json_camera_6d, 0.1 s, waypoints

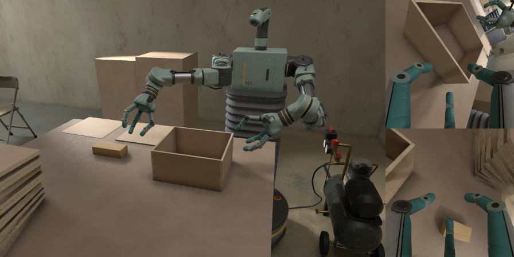R -233 3 1050, -36 89 -28, -93 -32 20, 66, tips 0 -41 147, 36 21 147, -36 20 147. L 195 39 1005, -80 47 38, -53 -84 -9, 78, tips 0 47 146, 41 -23 147, -41 -24 146. Camera 570, -1 -92 -39
{"right": {"position": [-0.233, 0.003, 1.050], "rotation": [-0.085, -0.330, -0.940, -0.928, -0.316, 0.195], "gripper": 0.066, "thumb": [0.000, -0.041, 0.147], "index": [0.036, 0.021, 0.147], "middle": [-0.036, 0.020, 0.147]}, "left": {"position": [0.195, 0.039, 1.005], "rotation": [-0.281, 0.277, -0.919, -0.534, -0.841, -0.090], "gripper": 0.078, "thumb": [0.000, 0.047, 0.146], "index": [0.041, -0.023, 0.147], "middle": [-0.041, -0.024, 0.146]}}

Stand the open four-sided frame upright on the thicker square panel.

{"right": {"position": [-0.167, 0.016, 1.000], "rotation": [-0.171, -0.369, -0.913, -0.952, -0.177, 0.250], "gripper": 0.065, "thumb": [0.000, -0.041, 0.147], "index": [0.035, 0.021, 0.147], "middle": [-0.036, 0.020, 0.147]}, "left": {"position": [0.156, 0.046, 1.006], "rotation": [-0.290, 0.377, -0.880, -0.557, -0.814, -0.165], "gripper": 0.078, "thumb": [0.000, 0.048, 0.147], "index": [0.041, -0.023, 0.147], "middle": [-0.041, -0.023, 0.147]}}
